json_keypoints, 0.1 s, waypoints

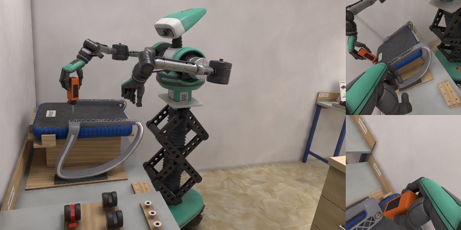R 599 150 442, 4 -1 -100, 88 48 2, 36, tips 14 16 124, 21 67 126, 4 68 125, -12 59 121, -27 63 110. L 365 446 437, 1 0 -100, -16 99 -1, 13, tips 17 -27 106, 17 -66 107, 6 -43 74, -10 -41 65, -21 -39 59. Base. Camera 622 1466 739, -37 -88 -30, -93 36 10
{"right": {"points": [594.8, 151.6, 562.3, 574.4, 136.6, 441.7, 623.7, 163.3, 443.1], "thumb": [13.8, 16.5, 124.4], "index": [20.7, 66.8, 125.6], "middle": [3.7, 68.5, 125.1], "ring": [-12.3, 58.7, 120.6], "little": [-27.1, 63.2, 109.6]}, "left": {"points": [363.9, 446.7, 556.9, 362.1, 462.3, 436.8, 367.3, 430.0, 437.0], "thumb": [17.2, -27.0, 106.1], "index": [17.3, -66.3, 107.5], "middle": [5.9, -43.1, 73.8], "ring": [-9.8, -40.7, 65.5], "little": [-21.1, -39.2, 59.3]}, "base": [0.0, 0.0, 0.000]}

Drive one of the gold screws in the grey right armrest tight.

{"right": {"points": [595.5, 150.0, 556.4, 581.8, 139.7, 436.0, 616.8, 158.6, 437.0], "thumb": [16.8, 51.5, 114.4], "index": [20.3, 47.3, 118.7], "middle": [3.8, 56.7, 120.4], "ring": [-11.7, 56.5, 119.9], "little": [-27.2, 63.5, 109.6]}, "left": {"points": [364.6, 446.3, 556.2, 362.8, 462.6, 436.2, 368.0, 430.2, 436.2], "thumb": [17.1, -27.1, 106.1], "index": [17.3, -66.2, 107.4], "middle": [5.8, -43.2, 74.0], "little": [-21.4, -39.3, 58.8]}}
